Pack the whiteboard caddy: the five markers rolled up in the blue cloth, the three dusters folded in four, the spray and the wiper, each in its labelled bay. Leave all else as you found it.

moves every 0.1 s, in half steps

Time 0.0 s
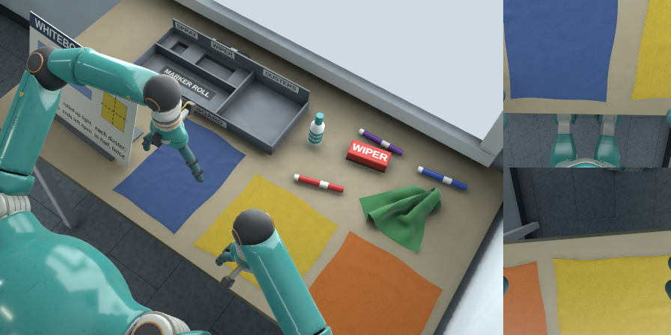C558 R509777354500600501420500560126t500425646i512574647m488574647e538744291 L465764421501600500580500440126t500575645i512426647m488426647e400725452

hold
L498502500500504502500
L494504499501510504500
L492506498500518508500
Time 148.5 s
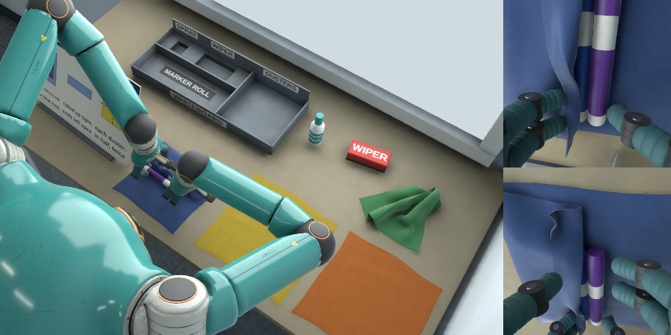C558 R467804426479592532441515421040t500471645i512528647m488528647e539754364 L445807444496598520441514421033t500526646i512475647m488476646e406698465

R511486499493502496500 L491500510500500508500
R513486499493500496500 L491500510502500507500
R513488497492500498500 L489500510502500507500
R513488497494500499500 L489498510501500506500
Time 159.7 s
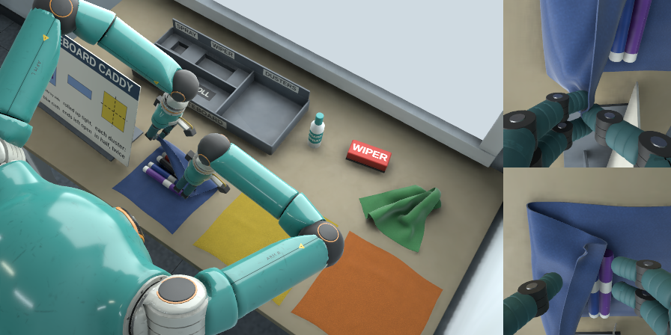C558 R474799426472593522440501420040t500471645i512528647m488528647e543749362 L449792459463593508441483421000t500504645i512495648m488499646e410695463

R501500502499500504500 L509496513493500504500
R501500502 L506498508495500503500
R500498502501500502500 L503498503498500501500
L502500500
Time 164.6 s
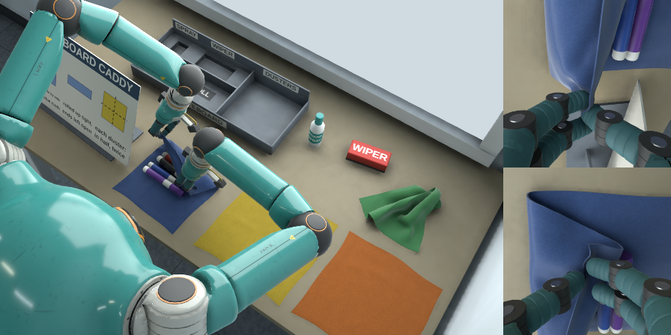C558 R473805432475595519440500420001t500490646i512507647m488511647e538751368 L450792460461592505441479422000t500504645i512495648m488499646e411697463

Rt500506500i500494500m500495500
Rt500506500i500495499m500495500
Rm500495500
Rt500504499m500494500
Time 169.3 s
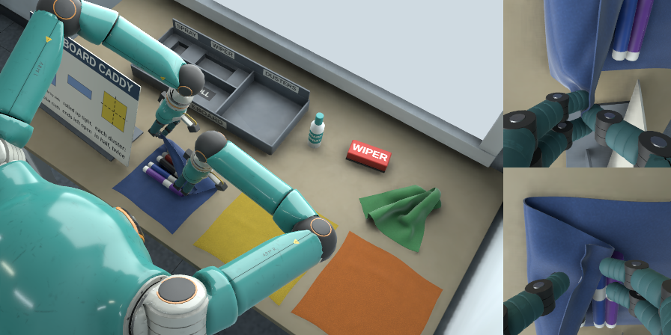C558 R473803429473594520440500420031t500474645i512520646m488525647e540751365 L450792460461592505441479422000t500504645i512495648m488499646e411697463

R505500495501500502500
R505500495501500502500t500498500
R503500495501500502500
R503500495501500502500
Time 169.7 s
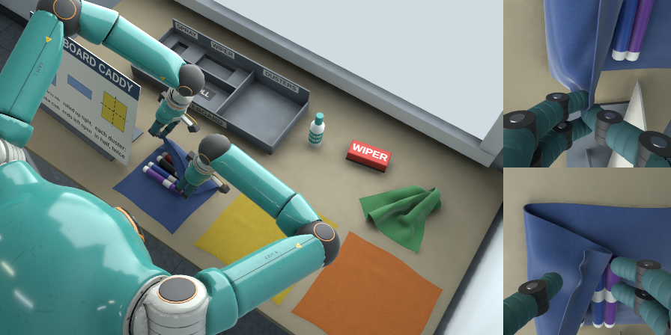C558 R474803428471593522440500420039t500471645i512527646m488528647e541752363 L450792460461592505441479422000t500504645i512495648m488499646e411697463

R503500495501500502500
R503500495
R503500497501500502500
R500500498
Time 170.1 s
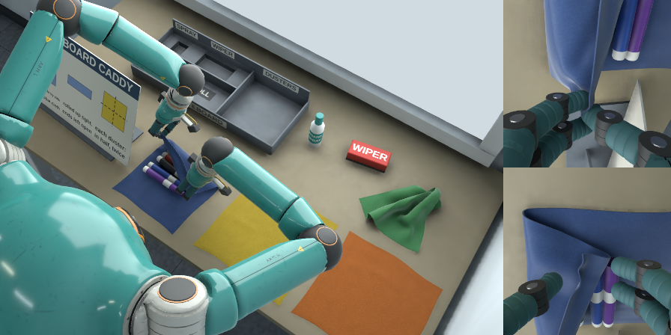C558 R475803427470593523440500420039t500471645i512527646m488528647e542752361 L450792460461592505441479422000t500504645i512495648m488499646e411697463

hold
hold
R500506498
R500512498
R500514498
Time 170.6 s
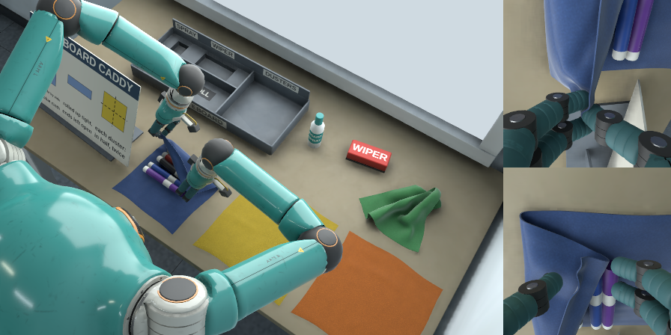C558 R475804427470593523440500420039t500471645i512527646m488528647e543753360 L450792460461592505441479422000t500504645i512495648m488499646e411697463

R500514498
R500514498
R500514498
hold
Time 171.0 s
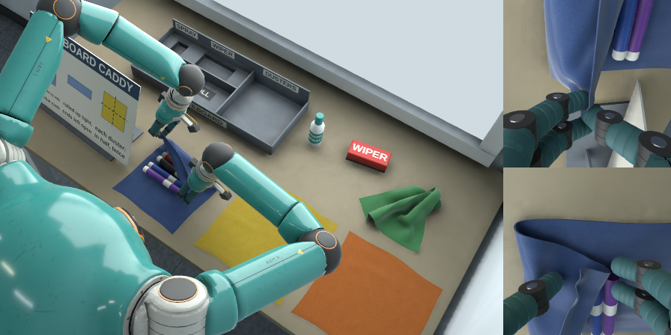C558 R475807427470593523440500420039t500471645i512527646m488528647e542754360 L450792460461592505441479422000t500504645i512495648m488499646e411697463

R499504498
hold
hold
hold
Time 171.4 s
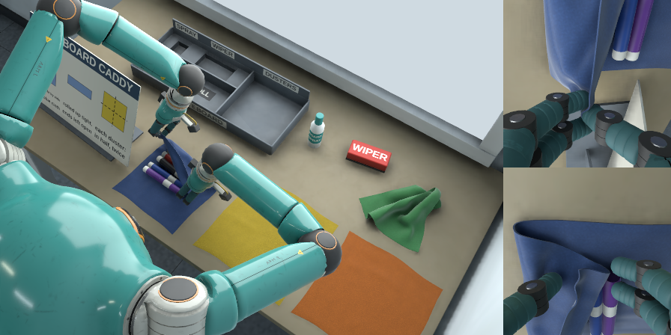C558 R475807426470593523440501420040t500471645i512527646m488528647e542755360 L450792460461592505441479422000t500504645i512495648m488499646e411697463

R500502500
hold
Rt500505500i500496500m500495500
hold
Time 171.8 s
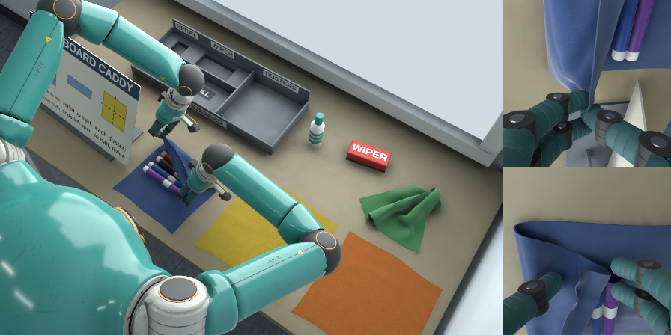C558 R475808426470593523440500420038t500472645i512527646m488527647e542755360 L450792460461592505441479422000t500504645i512495648m488499646e411697463

Ri500496500m500495500
Rt500505500i500496500m500495500
Ri500496500m500495500
Rt500505500i500496500m500495500
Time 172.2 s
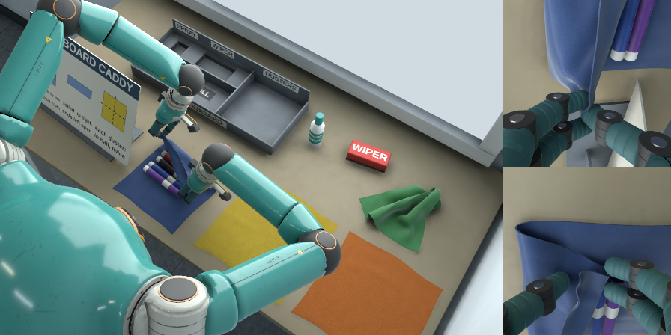C558 R475808426470593523440500420026t500478645i512522646m488520647e542755360 L450792460461592505441479422000t500504645i512495648m488499646e411697463

Rt500505500i500496500m500495500
Rt500505500i500496500m500495500
Rt500505500i500496500m500495500
Rt500505500i500496500m500495500
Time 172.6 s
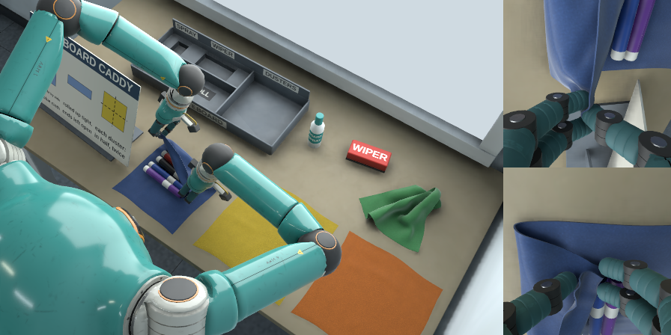C558 R475808426470593523440500420015t500484645i512517646m488515647e542755360 L450792460461592505441479422000t500504645i512495648m488499646e411697463

Rt500505500i500496500m500495500
Rt500505500i500496500m500495500
Rt500505500i500496500m500495500
Rt500505500i500496500m500495500
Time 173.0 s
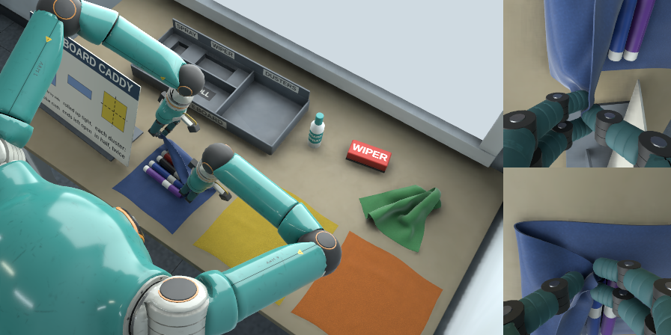C558 R475807426470593523440500420005t500489645i512513646m488509647e542755360 L450792460461592505441479422000t500504645i512495648m488499646e411697463

Rt500505500i500496500m500494500
Rt500505500i500496500m500494500
Rt500505500i500495500m500494500
Rt500506499i500495500m500494499
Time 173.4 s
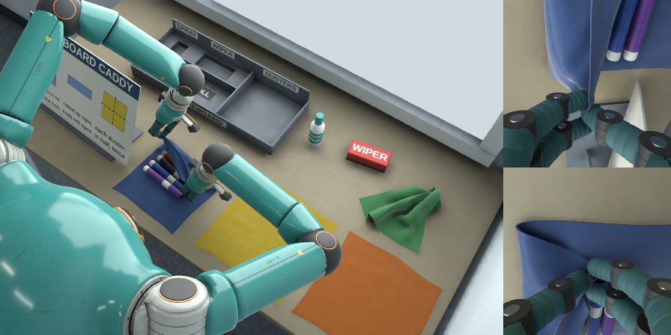C558 R475807426470593523440500420000t500493646i512508647m488506648e542755360 L450792460461592505441479422000t500504645i512495648m488499646e411697463

Rt500506499i500495500m500496498
Rt500502499i500495500
Ri500494499
Rt500510495i500494497m500491496
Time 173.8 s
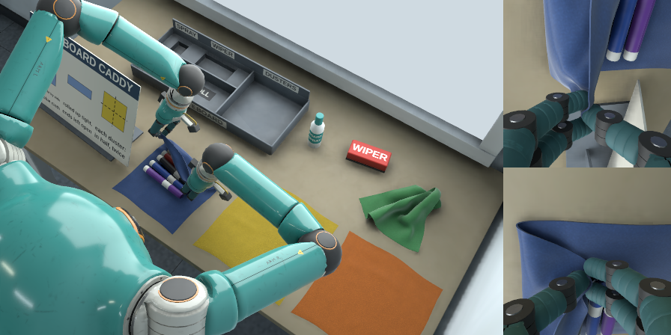C558 R475807426470593523440500420000t500493647i512505648m488505648e542754360 L450792460461592505441479422000t500504645i512495648m488499646e411697463

Rt500520490i500487493m500484493
Rt500528483i500481489m500477488
R498502500t500528482i500481488m500477487
Ri500483490
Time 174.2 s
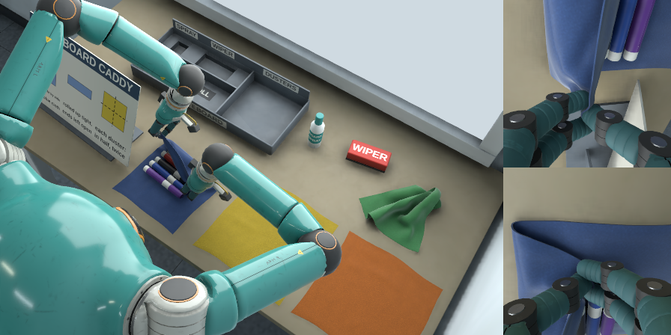C558 R475807426470593523440500420000t500497645i512499644m488504647e542755360 L450792460461592505441479422000t500504645i512495648m488499646e411697463

Rt500524484i500487493
R500500498i500491495
Rt500522486
hold
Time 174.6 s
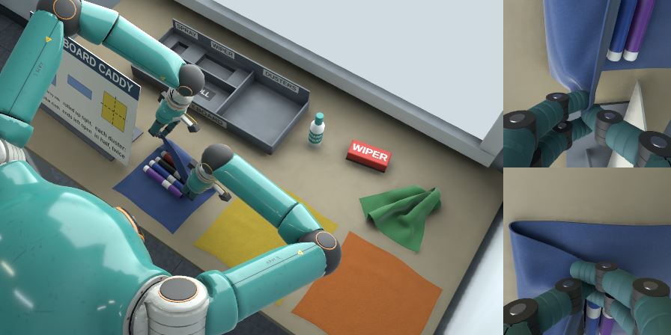C558 R475808426470593523440500420000t500500644i512495642m488504647e542755360 L450792460461592505441479422000t500504645i512495648m488499646e411697463

R498500500
hold
R499500498
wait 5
R498500500
hold
hold
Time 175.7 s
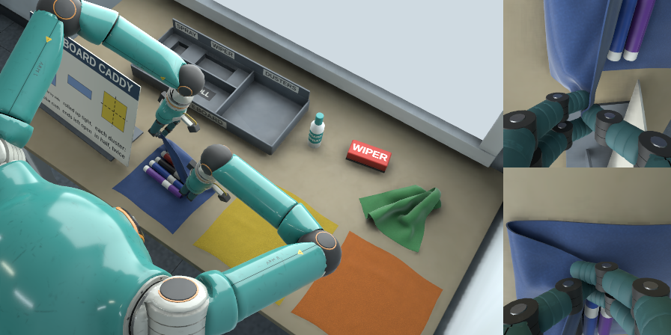C558 R474807426470593523440500420000t500500644i512495642m488504647e542755360 L450792460461592505441479422000t500504645i512495648m488499646e411697463

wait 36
R502498500
R502494500
R503490503
R503488503
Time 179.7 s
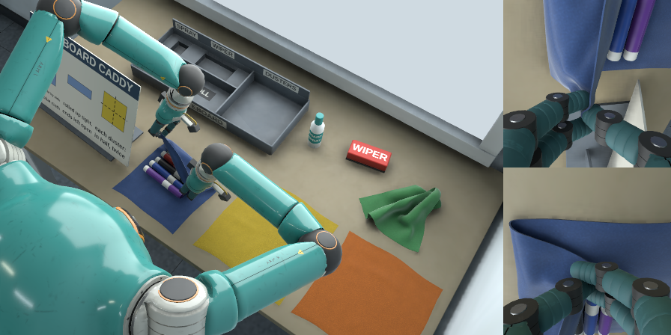C558 R474806426470593523440500420000t500500644i512495642m488504647e542754360 L450792460461592505441479422000t500504645i512495648m488499646e411697463

R505486505
R505484505
R507484506498500501500
R506484508
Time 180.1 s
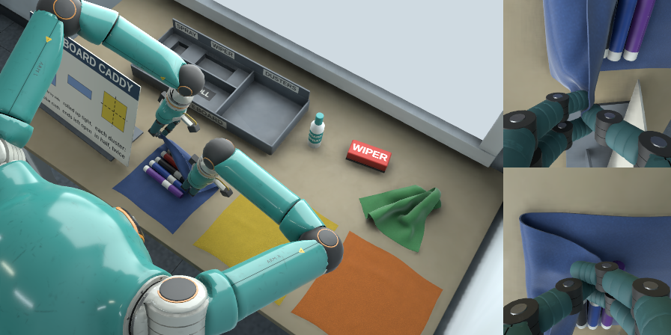C558 R476803427470593522440499420000t500500644i512495642m488504647e543752360 L450792460461592505441479422000t500504645i512495648m488499646e411697463

R506484508495500503500
R506486508493500504500
R508486510495500505500
R508484510495500505500
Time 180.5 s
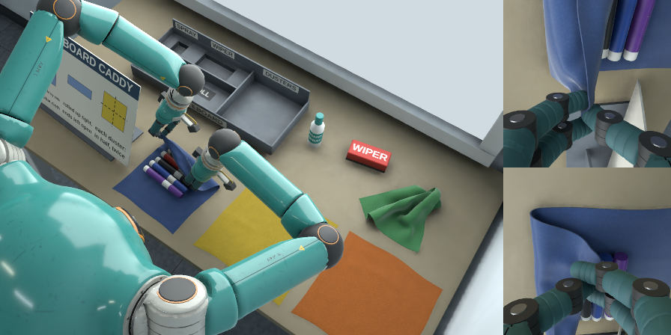C558 R477800429467593518440495420000t500500644i512495642m488504647e543750362 L450792460461592505441479422000t500504645i512495648m488499646e411697463

R506486508495500503500
R505490505498500501500
hold
hold
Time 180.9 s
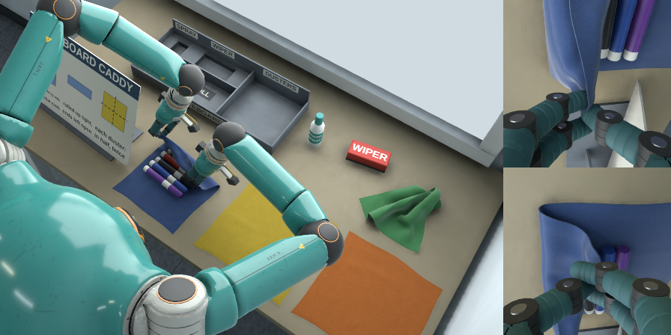C558 R478797430466592516440492420000t500500644i512495642m488504647e543749362 L450792460461592505441479422000t500504645i512495648m488499646e411697463

hold
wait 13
R505494505498500501500 L503498505
R510490509495500503500 L505496512
R516484512495500505500 L510496517
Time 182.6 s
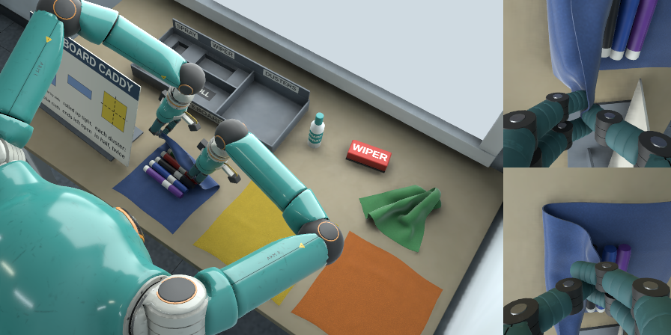C558 R479796431465592515440490420000t500500644i512495642m488504647e543748363 L451791461461592505441479422000t500504645i512495648m488499646e411697463

R521482515495500505500 L514496520
R525484516493500504500 L514496520
R522488518493500504500 L514498520
R520490519495500505500 L513500522499500498500
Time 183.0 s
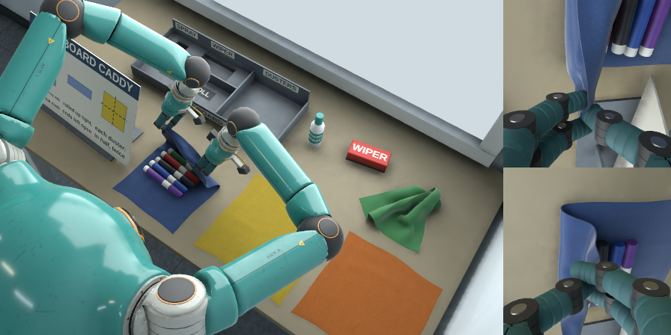C558 R484793434461592510441484421000t500500644i512495642m488504647e542746365 L454790465461592505441479422000t500504645i512495648m488499646e413698463

R520492519495500505500 L513504522498500493500
R522496520494500501500 L513506522498498491500
R519500521495498497500 L513508522498498491500
R519504523496498493500 L514510520496498491500
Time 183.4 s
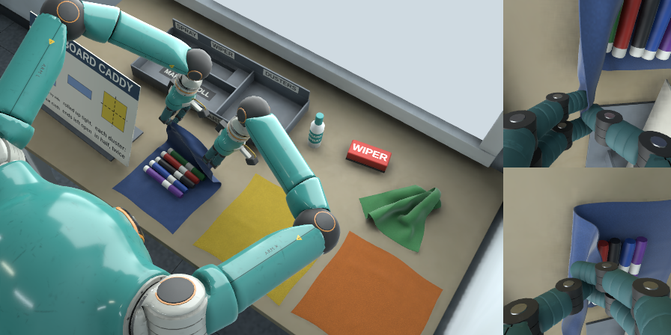C558 R488792439460591506441480421000t500500644i512495642m488504647e540745368 L457792470466594503441481421000t500504645i512495648m488499646e412701464

R521506524496498491500 L514512520496498491500e497508503
R521508524496498491500 L512512519496498491500
R519510523498500491500 L510512517498500493500
R517512523498498491500 L510514517498500491500
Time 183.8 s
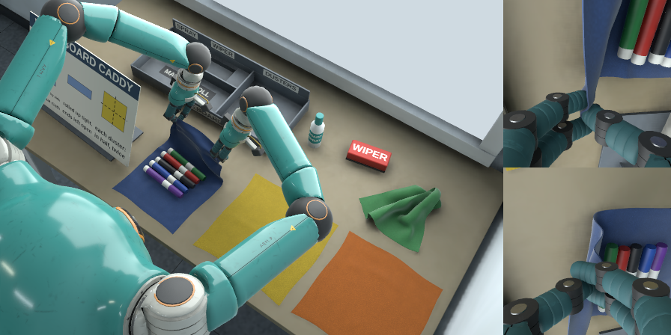C558 R493794444466594503441481421000t500500644i512495642m488504647e537743373 L460794474472596500441482421000t500504645i512495648m488499646e411703465

R518512521497498489500 L511514515498498491500
R516512520497498489500 L509512515500498492500
R514514518499498487500e486486517 L509514515500500490500
R513516515499500487500 L509516515500500490500
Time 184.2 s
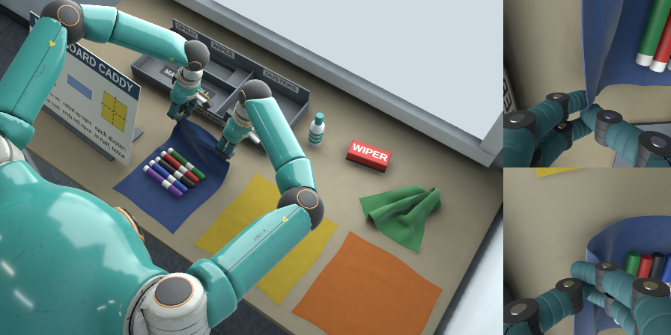C558 R497797448474596500441484421000t500500644i512495642m488504647e533741377 L462797478479598499440486421000t500504645i512495648m488499646e410706466

R513516515499500487500 L507516512500498490500
R511520513499498487500 L505516512500498490500
R509518513501498486500 L505516512500500490500
R509520513501498486500 L506518510498500491500
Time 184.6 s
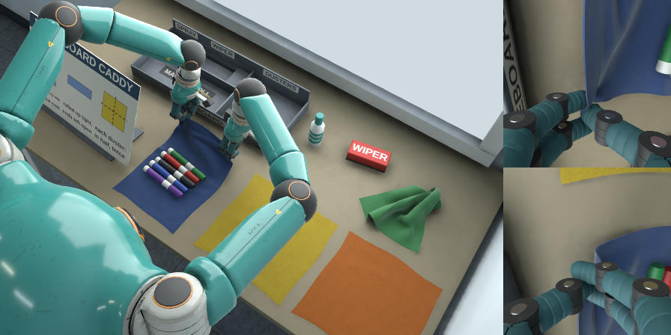C558 R499801451483599500440490420000t500500644i512495642m488504647e529740381 L464801480486599499440491421000t500504645i512495648m488499646e408708467

R508520510499498487500 L504516509498498491500
R508520510499500489500 L504516509500498490500
R506518510499500489500 L504516507500500490500
R504520507499500489500 L505516505498500491500
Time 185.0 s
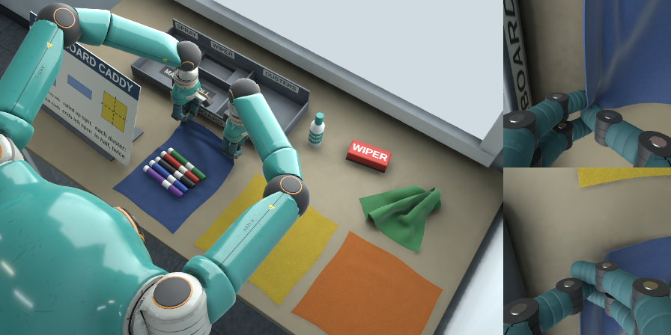C558 R501805454491600499440494420000t500500644i512495642m488504647e525741384 L465805482493600498440494420000t500504645i512495648m488499646e406710468

R504518507499500489500 L504514507498500491500
R503514505498500491500 L503512505499500494500
R501512502499500494500 L501510502499500496500
hold
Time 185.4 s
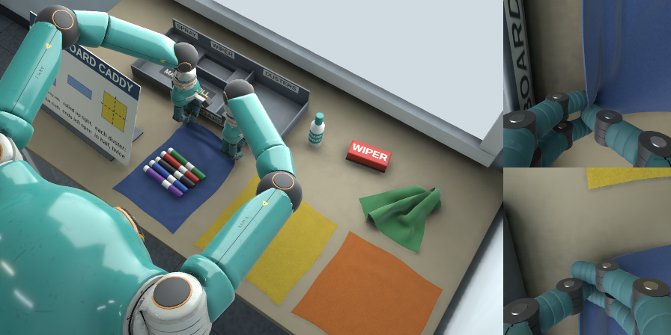C558 R502809455497600498440496420000t500500644i512496642m488504647e523742386 L466807483497600497440496420000t500504645i512495648m488499646e404713469

hold
L500500502
hold
hold
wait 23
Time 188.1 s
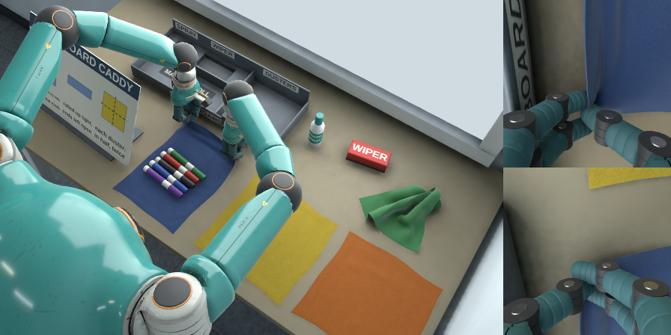C558 R502809455498600498440497420000t500500644i512496642m488505647e523742386 L466807483498600497440496420000t500504645i512495648m488499646e404713469

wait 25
Rt500519487i500492495m500478488
Rt500508493i500501499m500489493
Rt500489500i500516503m500506498
Rt500480502i500519504m500516499
Rt500476503i500521505m500518500
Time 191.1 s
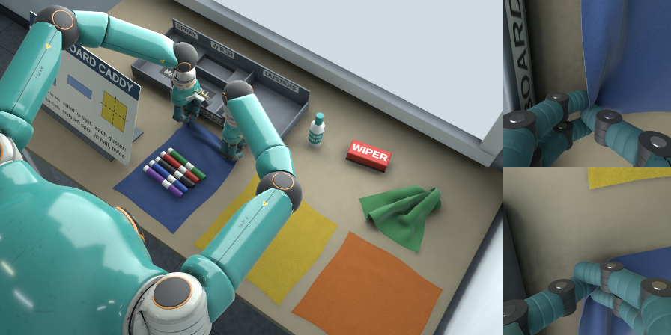C558 R502809455498600498440497420001t500491643i512503642m488513646e523742386 L466808484498600497440496420000t500504645i512495647m488499646e404713469

Rt500476504i500523506m500515500
Rt500491501i500512502m500506500
Rt500499500m500501500
Rt500503500m500498500
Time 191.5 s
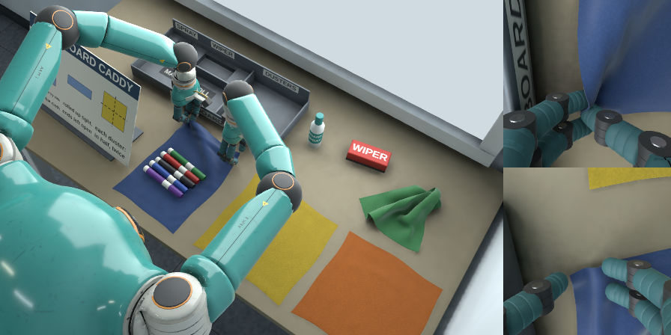C558 R502809455498600498440497420028t500476645i512520646m488522646e523742386 L466807484498600497440496420000t500503645i512495647m488499646e404713469

hold
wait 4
Rt500498500i500502500m500502500
R500494500t500490500i500510500m500510500
R500488500500500498500t500482500i500518500m500518500
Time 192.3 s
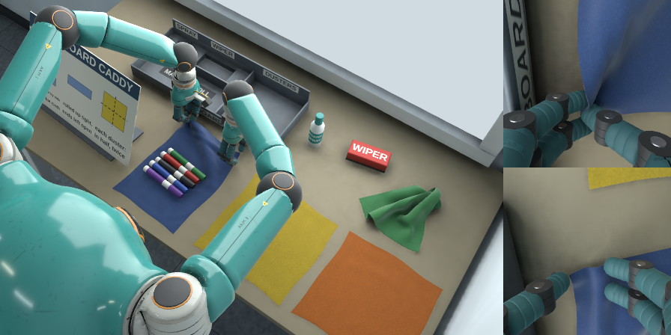C558 R502808455498600498440497420031t500475645i512523646m488524646e523742386 L466808484498600497440496420000t500503645i512495648m488499646e404713469

R499480498503500497500t500476500i500524500m500524500
R497474495t500474500i500527500m500527500
R497474495502506499500t500479500i500521500m500521500
R496476493502514499500
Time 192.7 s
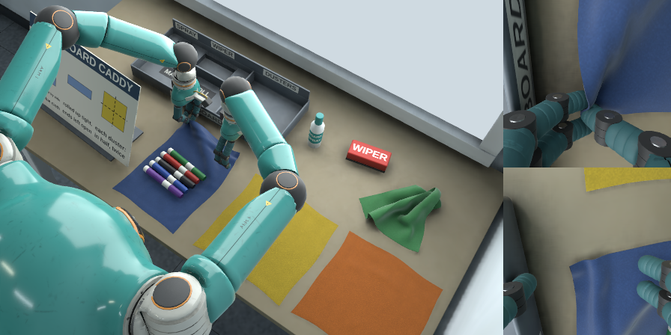C558 R501803454500600500438500421090t500446646i512553647m488553647e525739385 L466807484498600497440496420000t500503645i512495648m488499646e404713469

R492478492500522498500
R490478491500528500500
R488478489500530500500i500501500
R487478485500530500500
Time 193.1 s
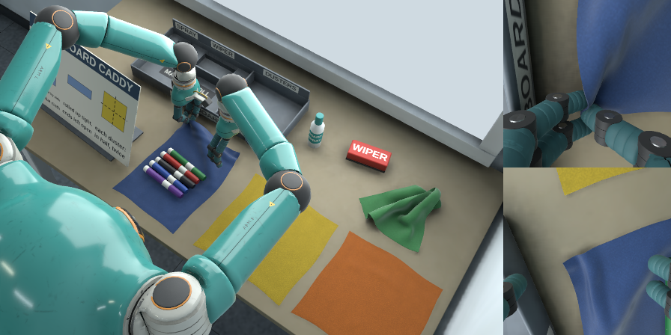C558 R499798452500600500424500435099t500441646i512557647m488557647e527737384 L466808484498600497440496420000t500503645i512495648m488499646e404713469

R482480483500530500500e509486496
R480482481500530500500
R479482478500530500500
R477482478500530500500
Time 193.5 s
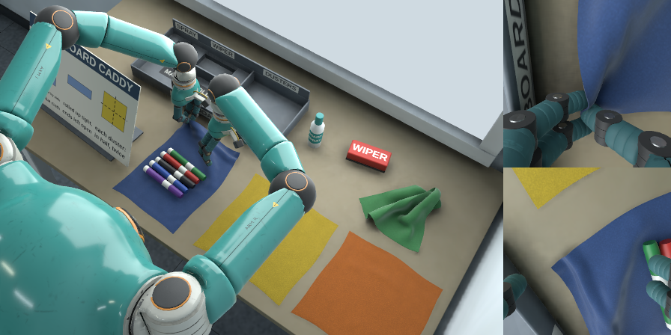C558 R495794448500600500411501454100t500441646i512558647m488558646e529735382 L466808484498600497440496420000t500503645i512495648m488499646e404713469

R473484475500530500500
R473486475500530502500
R477490478500524502500
R483494484498516500500
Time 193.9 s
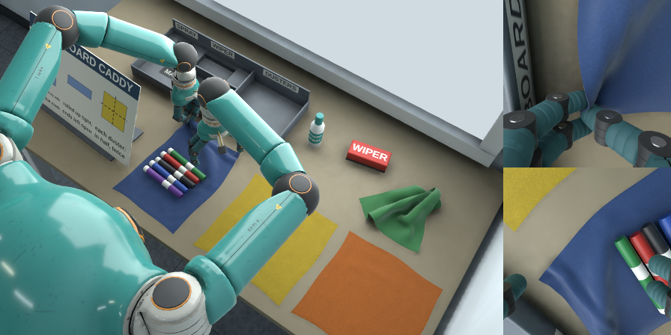C558 R489791442500600501404500473100t500441646i512558647m488558646e530735381 L466807483498600497440496420000t500503645i512495648m488499646e404713469

R490498491498508500500
hold
R500500500
hold
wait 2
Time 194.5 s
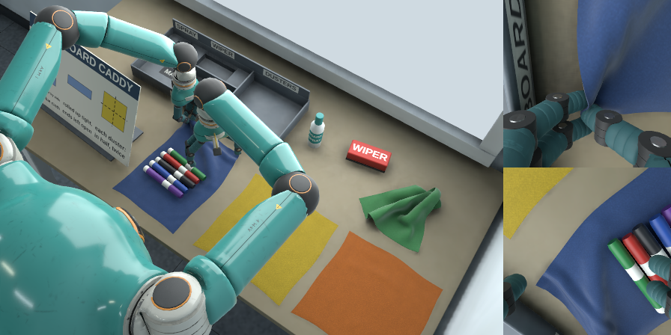C558 R488790441500600500403500477100t500441646i512558647m488558646e530735381 L466807484498600497440496420000t500503645i512495648m488499646e404713469

Rt500499500i500501500m500501500
Rt500490498i500510498m500510498
Rt500476493i500526494m500526494
Rt500464485i500536487m500537486
Rt500469484i500533484m500534484
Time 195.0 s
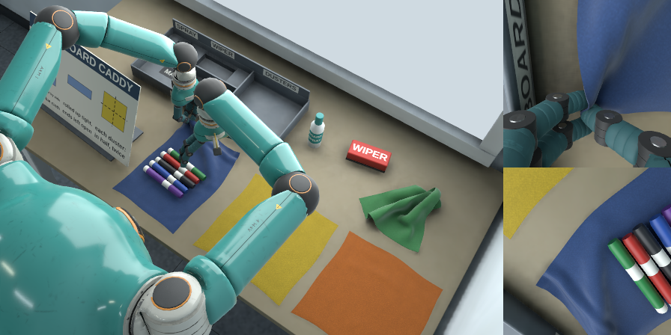C558 R488790441500600500403500477126t500411636i512588639m488588638e530735381 L466807484498600497440496420000t500503645i512495648m488499646e404713469

Rt500481487i500521487m500521487
Rt500490492
Rt500496496
hold
hold
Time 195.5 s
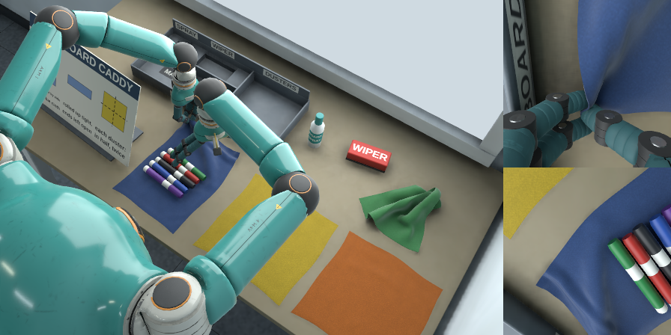C558 R488790441500600500403500477126t500398626i512602629m488602629e530735381 L466807484498600497440496420000t500503645i512495648m488499646e404713469

R492498498500508500500t500502501i500498501m500498501
R485496494500516500500t500510509i500489507m500489507
R477496492500522500500t500512510i500487508m500487509
R470496488502530500500t500512510i500488507m500488508
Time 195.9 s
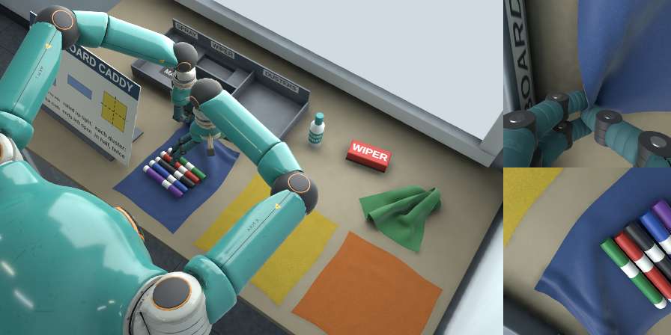C558 R485790440500600500401500487126t500405633i512593635m488593635e529735382 L466807483498600497440496420000t500503645i512495648m488499646e404713469

R466498488502532500500t500507505i500495502m500497501
R464498487500532500500t500504503i500496503m500496502
R462498488500532500500t500503502i500497502m500495503
R460498488500532500500t500501501i500498502m500498502
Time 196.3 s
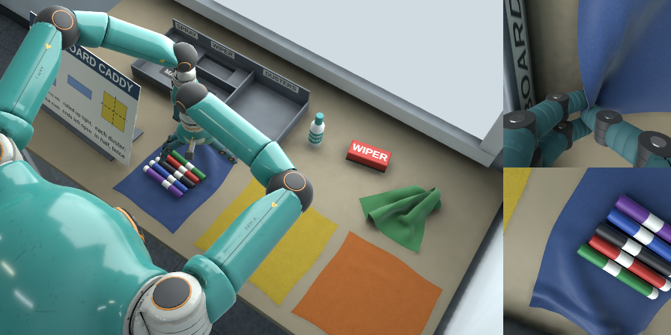C558 R477789437500600500401500512126t500413638i512587639m488587639e527736384 L466807484498600497440496420000t500503645i512495648m488499646e404713469

R458500488500532500500e482498514
R458500488500532500500
R458500488500532500500
R453502489500532500500
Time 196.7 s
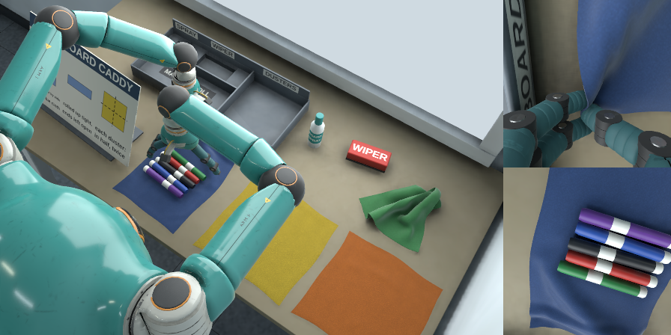C558 R468789435500600500407500536126t500413638i512586639m488586639e523737387 L466807483498600497440496420000t500503645i512495648m488499646e404713469

R450506488500532500500
R450510488500530500500
R457512489500526500500
R471508493500518500500
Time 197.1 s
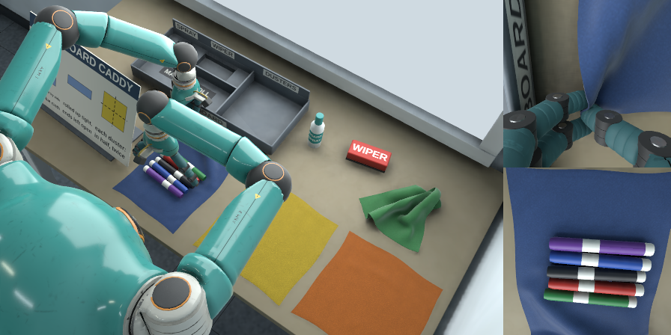C558 R457791432500600500417500556126t500413638i512586639m488586639e517739390 L466807484498600497440496420000t500503645i512495648m488499646e404713469

R484504496500510500500
hold
hold
hold
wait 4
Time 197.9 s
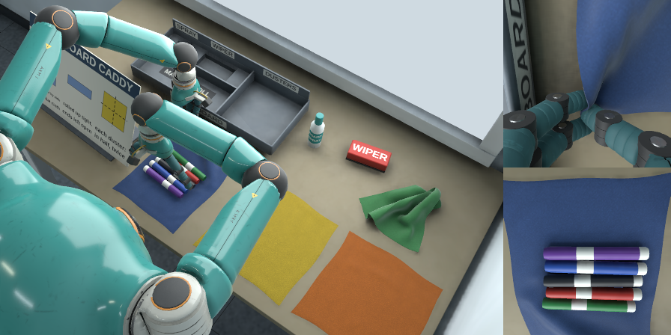C558 R455792432500600500420500560126t500413638i512586639m488586639e515740391 L466807484498600497440496420000t500503645i512495648m488499646e404713469

hold
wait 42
R498514501
R495528505500502500500
R492540506500504500500
